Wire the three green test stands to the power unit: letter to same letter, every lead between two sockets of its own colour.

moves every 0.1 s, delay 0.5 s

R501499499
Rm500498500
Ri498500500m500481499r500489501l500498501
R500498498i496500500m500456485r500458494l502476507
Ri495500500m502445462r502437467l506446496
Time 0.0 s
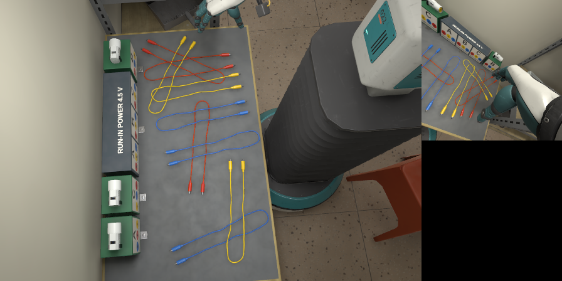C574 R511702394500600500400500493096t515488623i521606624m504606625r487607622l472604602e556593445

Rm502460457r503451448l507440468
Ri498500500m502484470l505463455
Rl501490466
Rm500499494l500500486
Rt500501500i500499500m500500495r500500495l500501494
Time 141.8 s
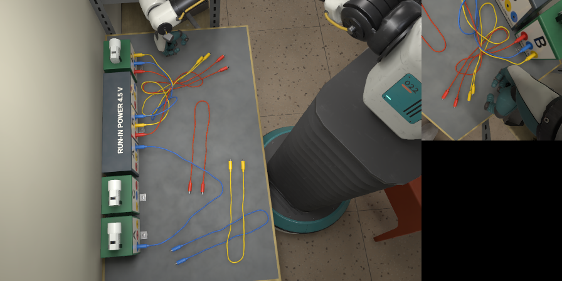C574 R481753410565572524437569463008t518530606i518564608m506544574r490540566l478539559e538671418

R512498497490482497500
R511498499490483497500
R510499499490483497500
R510499499490483497500
R511499498490482497500
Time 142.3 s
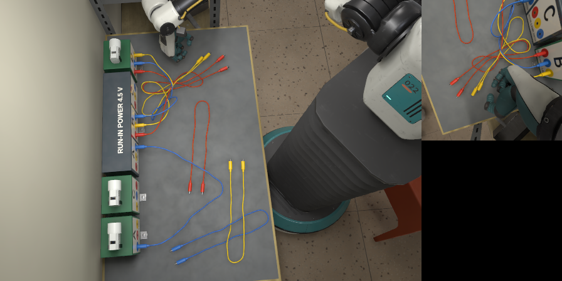C574 R486753408561572534456566440008t518530606i518564608m506544574r490540566l478539559e538669419

R513498499490482497500
R514498498490482496500
R514497498491483496500
R514498497490483497500
R515499498490482497500
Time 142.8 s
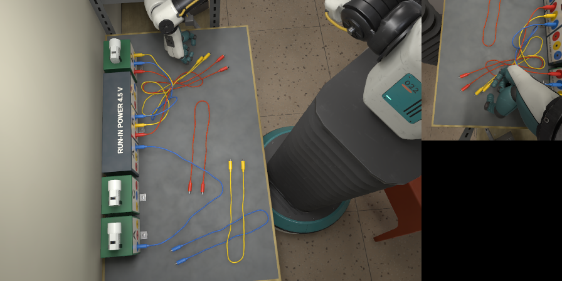C574 R491753408552576539483554417008t518530606i518564608m506544574r490540566l478539559e538669420

R515499497490482497500
R515500496490483497500
R514500496490483497500
R514501496489483496500
R512502496489483496500
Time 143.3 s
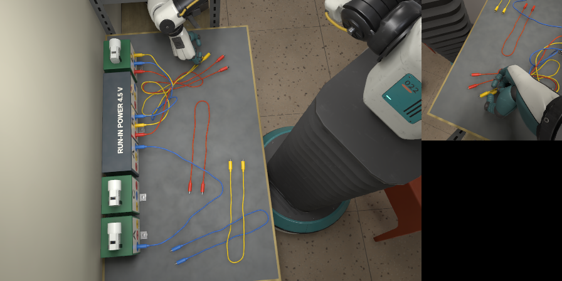C574 R497754407544580540513538409008t518530606i518564608m506544574r490540566l478539559e539669420

R510503496489483496500
R509504496489483495500
R509506497490484495500
R510510498491486495500
R510515500493489496500
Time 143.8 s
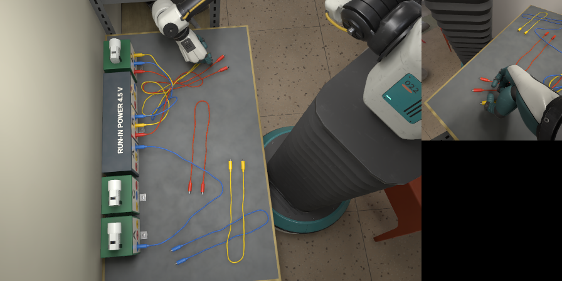C574 R503755406537585537543520412008t518530606i518564608m506544574r490540566l478539559e540672420

R509520502496494497500
R506518502
R504510501
hold
hold
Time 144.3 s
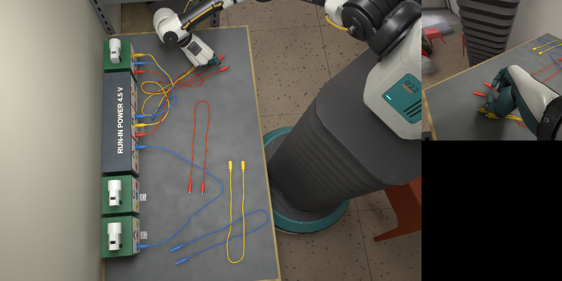C574 R507761405535588531565501424008t518530606i518564608m506544574r490540566l478539559e542683414

hold
R505502502
R509507506
R512512509500499500500
R512514509
R510514506
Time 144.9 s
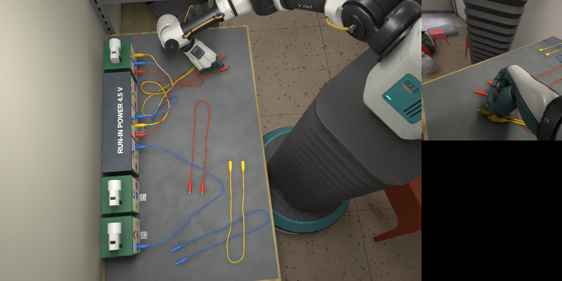C574 R509766406535588531566500425008t518530606i518564608m506544574r490540566l478539559e543688411

R506512503
R503509500
R501506499
R501503499
hold
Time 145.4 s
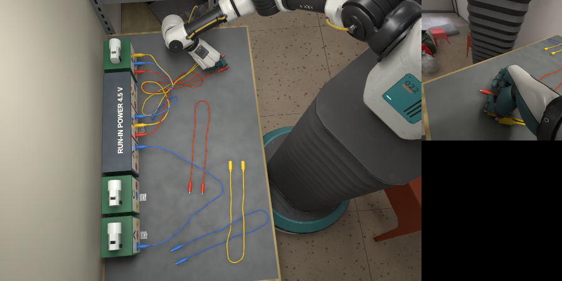C574 R513772409535588531567499426008t518530606i518564608m506544574r490540566l478539559e546691411

hold
Ri499500500
hold
Rt499505500i500495500
hold
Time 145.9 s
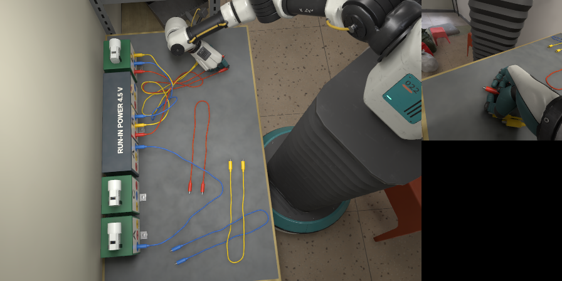C574 R514775410535588531567500426008t518530606i518563608m506543574r490540566l478539559e546694408

hold
Ri500496501
Ri500496501
Rt500504498i501494497m500500499
Rt502514491i503486490m500500497r500500497l501501498
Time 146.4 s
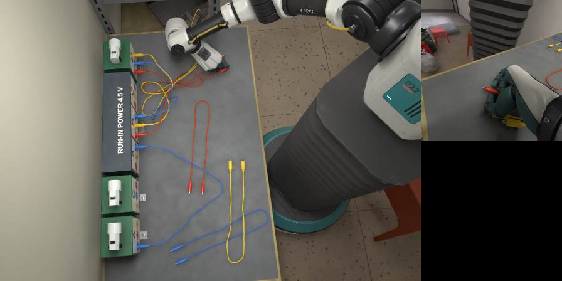C574 R514775410535588531567500426005t518532606i518561607m506543574r490540566l478539559e546694408

Rt503523485i505479484
R501495499t503522485m500500497r500500497l501501497
R501487499t503524484i505478484m500500497r500500497
R501475499t503523485i505478485m500500497l500500498
R501464499t502519489i504481488m500500497r500500497l500500498
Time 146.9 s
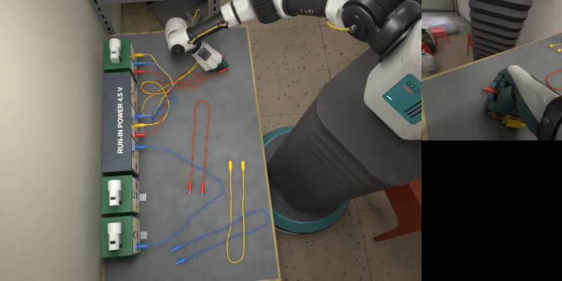C574 R514775410535588531567500426001t518535606i518557608m506543574r490540566l478539559e546694408

R499459498502502501500t501515492i503485491m500500497l500500498
R495461495504508502500t501513493i503487492m500500497r500501497l500501498
R491470491507513503500t502515491i503485490m500500497l500501498
R488481488509517503500t503518488i504483488m500500497r500501498l500501498
R487490487509518502500t502516490i503485490m500501498r500501498l500501498
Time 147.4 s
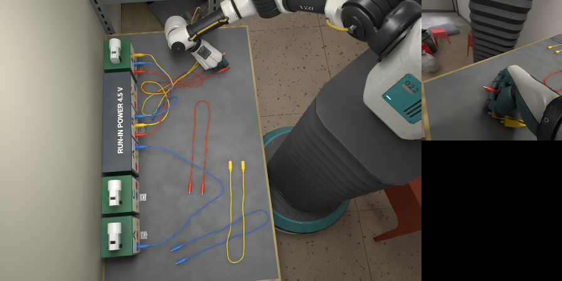C574 R514772410535588531567500426000t518537605i519557607m506543569r490540561l479540556e546690412

R488495488509518502500t501511494i502489494m500501498l500501498
R488496489510518503500m500501499r499501499
R489496489510518503500r499501499
R489495489510518503500
R489496488510518502500
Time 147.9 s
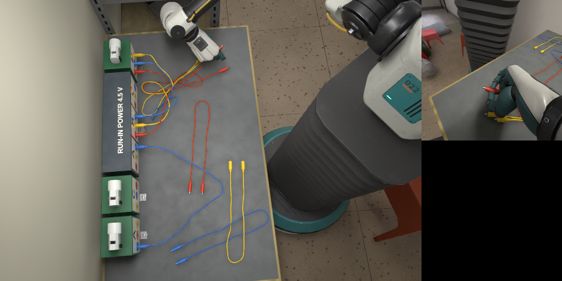C574 R510756407537586534552511416000t518536606i519556607m506544563r490541557l478541552e541669421

R489497489510518502500
R489497488509519502500
R490497488508519502500
R489497488508519502500
R489498489508519502500
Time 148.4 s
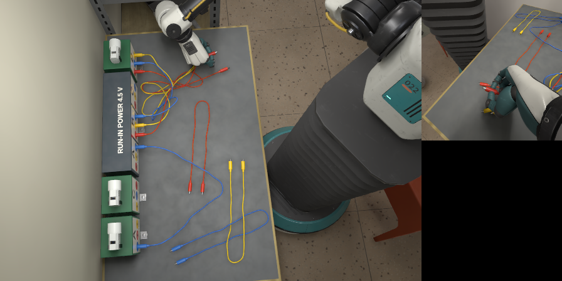C574 R505755402544582535526526407000t518536606i519556608m506545562r490542556l478542551e540668421

R489498489507519501500
R490498488507519501500
R489498488506520501500
R489497488506520501500
R489497488505520501500
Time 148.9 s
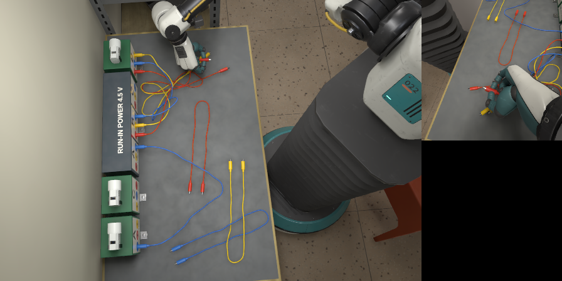C574 R499754397553578532495540409000t518536606i519556608m506545562r490542556l478542550e539668421

R489497488505519501500
R489497488504520501500
R489497488504520501500
R488497489504521501500
R488498489503520501500
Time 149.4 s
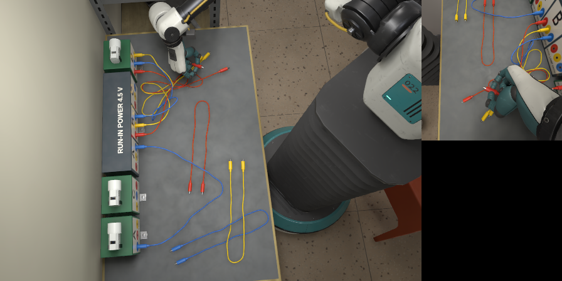C574 R493754391561576521465550421000t518536606i519556608m506545562r490542556l478542550e539669420

R489498488503520501500
R489498488503521501500
R489497489503521501500
R489497490502521501500
R489497489502520502500
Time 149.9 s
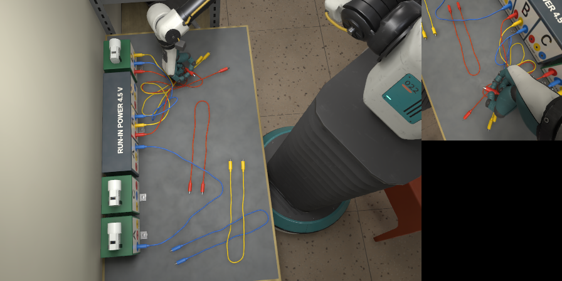C574 R486753384565576503438555444000t518536606i519556608m506545562r490542556l478542550e539669420

R489498490502520502500
R489498491502520503500
R489499491502521504500
R489499491502521504500
R490499491502521503500
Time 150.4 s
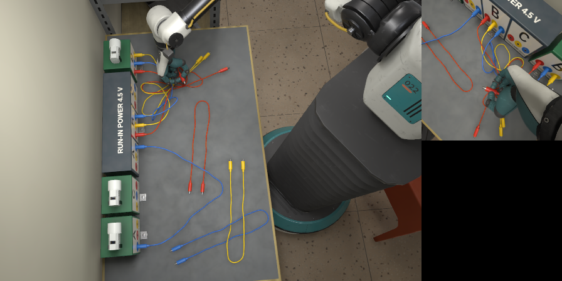C574 R480753378562577483422556471000t518536606i519556608m506545562r490542556l478542550e539668420

R491499492501521503500
R491500492501520503500
R492500492502520503500
R493500492502521502500
R493499493502521502500
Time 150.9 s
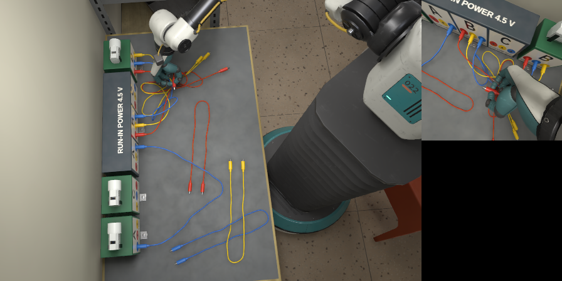C574 R474753373548581466415552502000t518536606i519556608m506545562r490542556l478542550e540669421

R493500493502521503500
R492499493502521503500
R492499494502521503500
R491498494502520503500
R491499493502520504500
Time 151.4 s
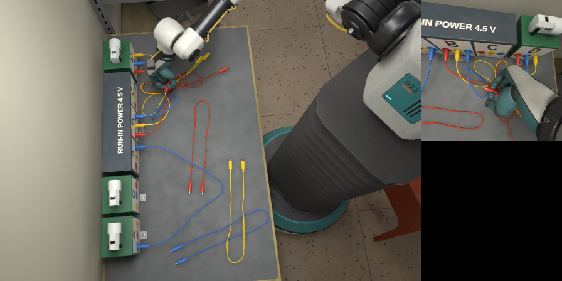C574 R468754369531583454419548533000t518536606i519556608m506545562r490542556l478542550e543676420

R491499493503520504500
R491499493503520504500t502512494i502488492r500501500
R491499493503520503500t502511495i502489493
R492500493503520503500
R492501493504520503500t503511493i497489492
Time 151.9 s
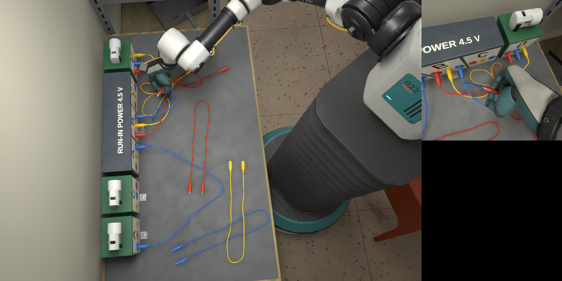C574 R463754366509586450434543562000t518536606i519556608m506545562r490542556l478542550e547688414

R492502493504520503500t504513492i495489492
R493504492503520503500t504512493i496490493
R493506492503520503500
R493507493503520503500
R493509494503518503500i496489493
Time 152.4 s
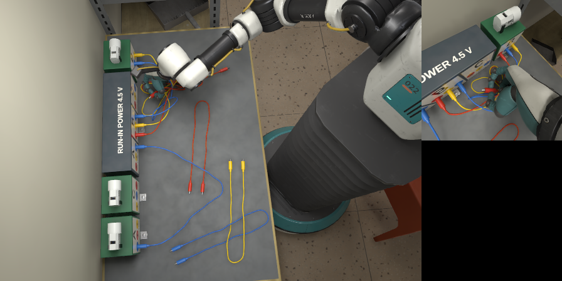C574 R458754364489588454454537581000t517536606i526555607m506545562r490543556l478542550e548700402

R492514495502514502500
R491517496502509501500t505512494
R492516498
R495512499
hold
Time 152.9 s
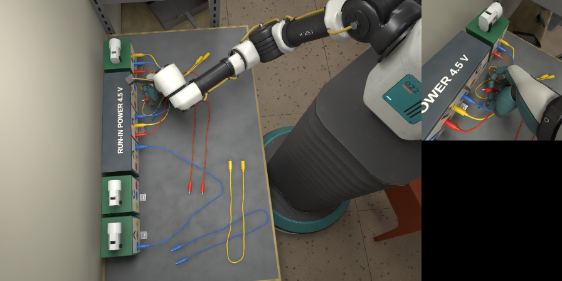C574 R453757361471589466484530594000t517536606i526555607m506545562r490543556l478542550e547710384

hold
hold
R499500500500495495500
R496501500501491491500
R494499500501492493500
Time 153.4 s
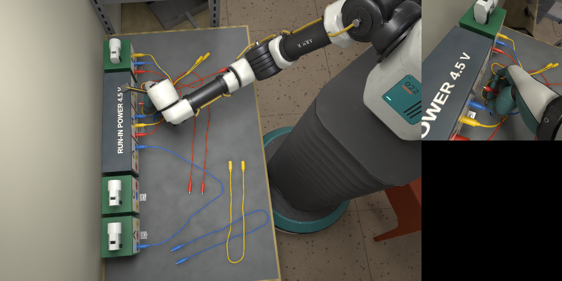C574 R448765360465590473497528596000t520536606i521556608m506545562r490543556l478542550e544711371

R495499500
R496498500
R496497499
R496496498500500499500
R496495498500500498500t502514493i501487491
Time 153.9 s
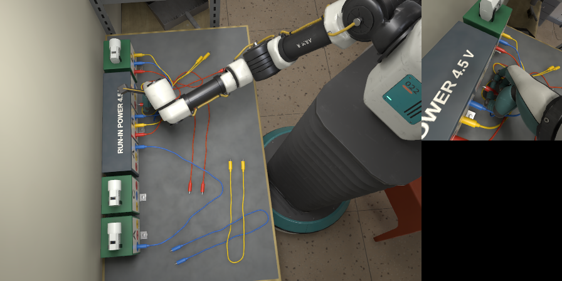C574 R448766360474592471491528596000t520536606i521556608m506545562r490543556l478542550e541710370

Rt503516491i502484489
R497497499t503519488i503483487
Rt504521486i505481486
Rt504523485i505480484
Rt504524484i506479483
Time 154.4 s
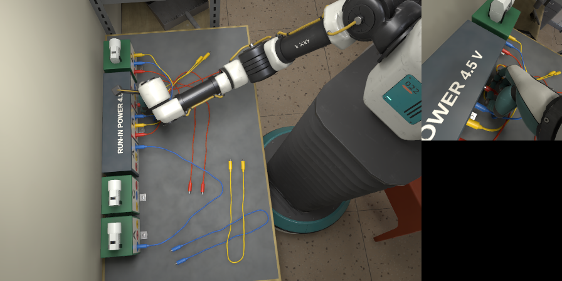C574 R446766360477593471491528596000t520536606i520556608m506545562r490543556l478542550e538708368

R497497499500500499500
R495496498
R493495498
R492495497
R490494496
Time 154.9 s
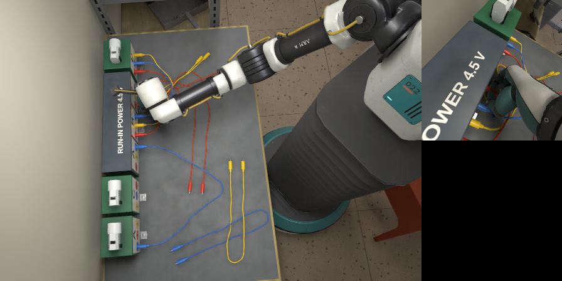C574 R445766359478593471491528596000t519536606i519556607m506545562r490543556l478542550e538708367

R489494495
R488494494500500501500t503523483i506478482
R486494493
R488494493
hold
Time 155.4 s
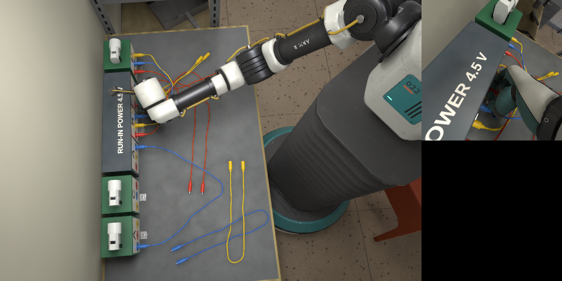C574 R445766359479593471492528596000t519537605i519556608m506545562r490543556l478542550e536707365

R495494495
R501496499
R505497500
R504497500
R503497499
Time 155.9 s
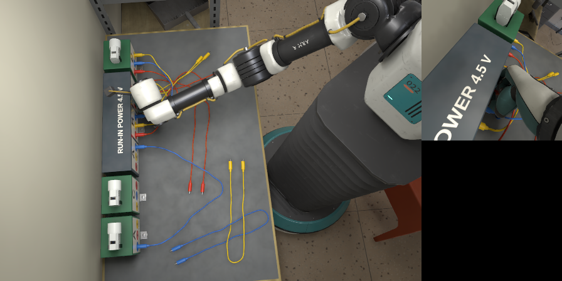C574 R443766359480594472493528596000t516538605i518557608m506545562r490543556l478542550e534705363

hold
hold
Rt501512492i503487492
R503497499t499500500i500499500
R504497500t500498500i500502500
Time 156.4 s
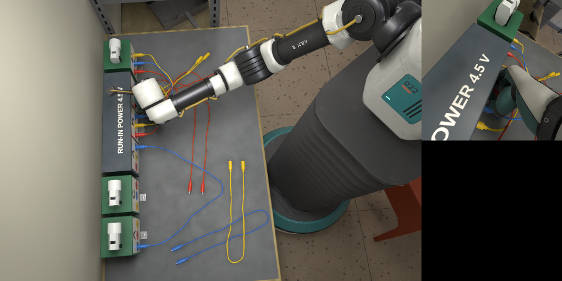C574 R443766359479593471491528596000t518538605i518557608m506545562r490543556l478542550e536707366

Rt500496500i499504500
R505497500t500493501i499505499m500499503r500499502l500499501
R506494501i500505499m500498507r500497503l501498505
R509489502501499500500t500497501i500502500m500499509r500499505l500499504
R513485504501498501500r500499503l501498504
R521480505502495502500m500501505r500501504l501499504
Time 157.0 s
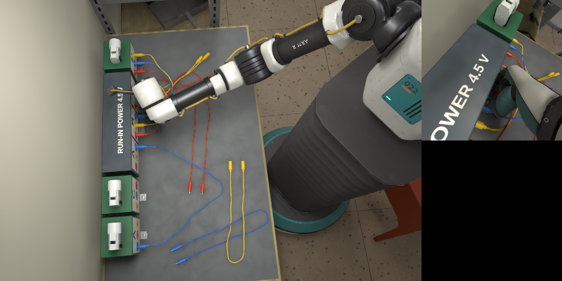C574 R444765359479593471491528596001t518536606i518559608m506545562r490543556l478542550e536707366

R531478507503492503500r500501504l501499504
R541477508504488504500r500501503
R549480508504485506500r500500502l500500502
R553486509504483507500
R555492509504482507500r500499501
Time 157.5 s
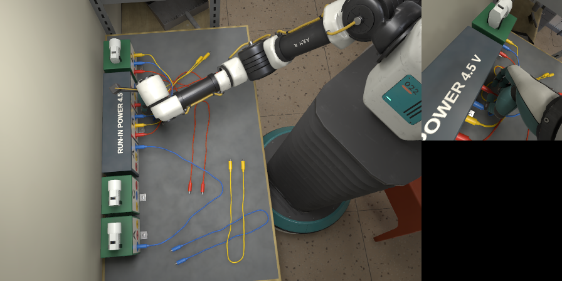C574 R449760361478593472488526596009t518530607i518564608m506543572r490541561l479539556e541709373

R554497509504482507500
R553499508504482507500r500499501
R552499508503483507500
R553499507502482508500
R552500507501482508500
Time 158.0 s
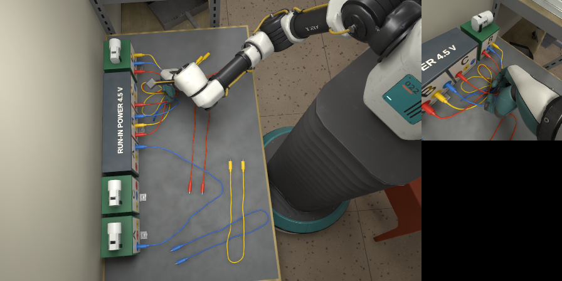C574 R470752365476593473466518592009t518530607i518564608m506544574r490541565l478539560e556709395

R552501507501483507500
R545501507501485506500
R538501505500487506500
R528501503500490505500
R521501502500493503500
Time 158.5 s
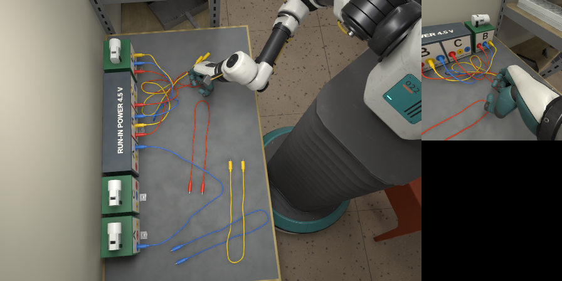C574 R499752369471591470435505576009t518530607i518564608m506544574r490540566l478539560e581692424

R511500500500496501500
hold
hold
hold
hold
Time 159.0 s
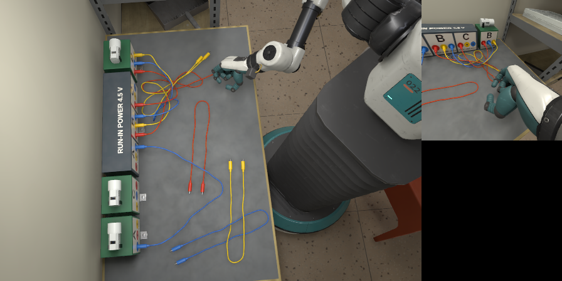C574 R516752372470589465421497561009t518530607i518564608m506544574r490540566l478539560e594679432

hold
hold
R499500498
R498500497
hold
R500499498
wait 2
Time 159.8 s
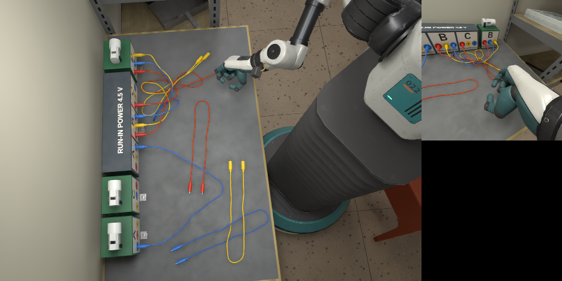C574 R517753372470589464420498560009t518530607i518564608m506544574r490540566l478539560e594678433

B501500503
B503500513
B505501528
B508501543
B511502556
B513502566
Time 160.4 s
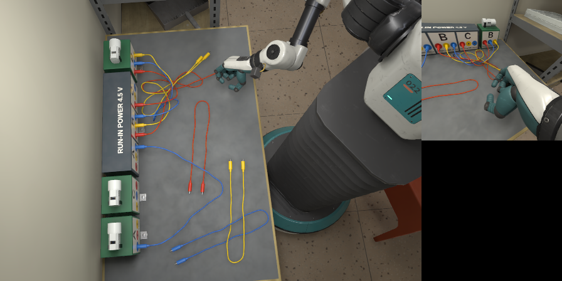C574 R517753372470589464420498560009t518530607i518564608m506544574r490540566l478539560e593678432

B514502571
B514502574
B514502575
B514502572
B513502564
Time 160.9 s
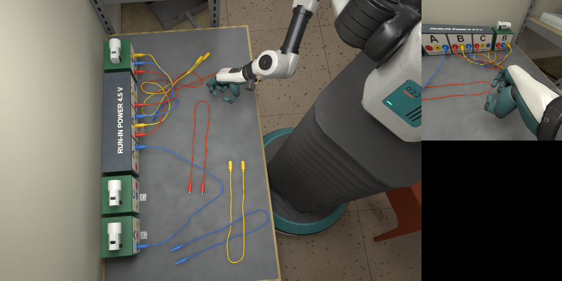C574 R510753358475588461414498550009t518530607i518564608m506544574r490540566l478539560e579679426

B511502555
B508501543
B505501529
B502500514
hold
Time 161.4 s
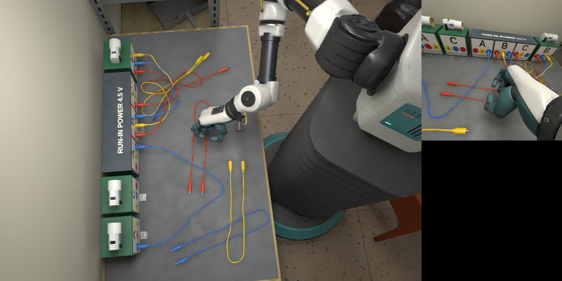C574 R500753319487589455403497524009t518530607i518564608m506544574r490540566l478539560e545678402

hold
hold
hold
hold
R496503496
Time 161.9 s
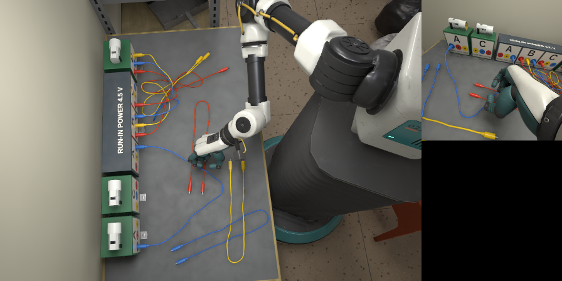C574 R499753302492589454401498512009t518530607i518564608m506544574r490540566l478539560e536678393

R491508494500499500500
R483510490500498499500
R478511487500497499500
R478516487500497499500
R481521489500498499500
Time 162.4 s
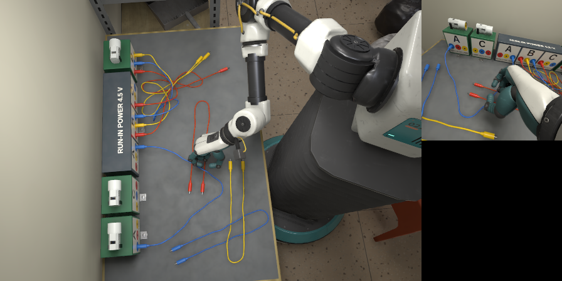C574 R499753303492589454401498512009t518530607i518564608m506544574r490540566l478539560e536678394

R487521492500499499500
R492517495500499499500
R496510497
hold
hold
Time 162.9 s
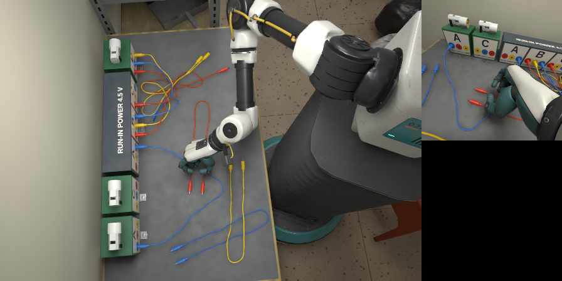C574 R490760298495589454400499509009t518530607i518564608m506544574r490540566l478539560e531684388

hold
R501502493
R500507488500500501500
R499512485
R499515486
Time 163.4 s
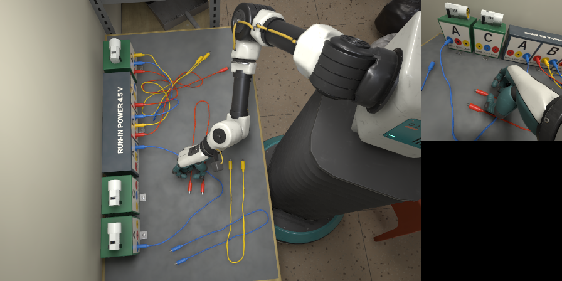C574 R487766297497588454400500507009t518530607i518564608m506544574r490540566l478539560e534689386

R499515489
R500513493
R500510496
R501508498500500500500
hold
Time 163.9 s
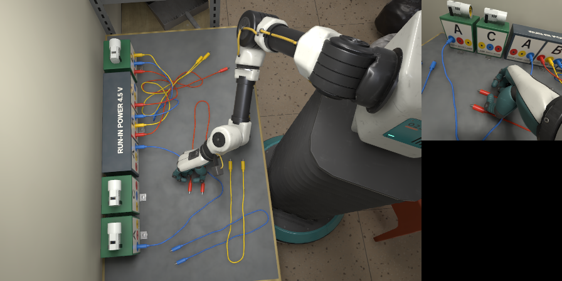C574 R486770293496588453400499507009t518530607i518564608m506544574r490540566l478539560e540698381

R501501499
hold
hold
Rt499504500i500495500
hold
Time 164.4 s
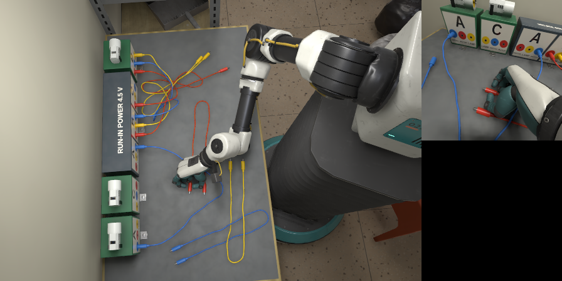C574 R486775290497588453400500507008t518531606i518564607m506544574r490540566l478539560e544702378

hold
Ri501495500
Rt500502501
Rt500502499i501497499
Rt501512493i502489493m500500498r500500498l501501498
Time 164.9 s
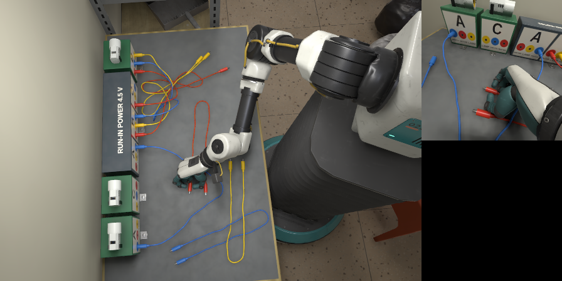C574 R486775290496588453400499507007t518531606i518563608m506544574r490540566l478539560e544702378

Rt502521486i504481485m500500497r500500497
R500495499t503523485i505479484m500500497r500500497l501500497
R501486500t503524484i505477484m500500497r500500497l500500497
R500473499t503522485i505478485m500500497r500500497
R500463499t502519488i504482488m500500497r500500497l500500498
